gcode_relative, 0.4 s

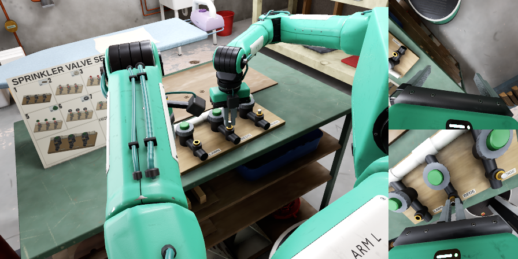R 467 -91 87, 1 0 -100, -84 -55 -1, 11. L 500 286 240, 0 0 -100, 0 100 0, 110. Base. Camera 253 621 629, 34 -72 -61, -92 -37 -8

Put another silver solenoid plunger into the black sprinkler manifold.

T1 G91 G1 X0.3 Y0.2 Z-6.3 A0.0 B0.0 C0.0 S20.8
